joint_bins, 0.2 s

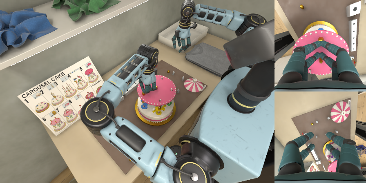R joints 120 78 -107 105 -81 100 48, 424 -391 1118, 0 0 -100, -93 36 0, 31, tips 18 -24 131, 19 24 131, -19 24 131, -19 -24 131. L joints 99 12 -89 97 -82 92 61, 397 -32 1081, 0 1 -100, 92 -40 0, 0, tips 19 8 130, 19 -4 129, -19 -7 131, -19 4 131. Torso joints 759. Base. Camera 108 334 1664, 43 -44 -79, -76 -65 -6

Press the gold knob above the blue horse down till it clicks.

128 127 128 127 128 128 128 73 128 128 128 128 128 128 128 128 128 128 128 128 127 127 127 126 127 127 127 0 128 132 130 128 122 132 128 122 132 128 134 132 128 128 128 128
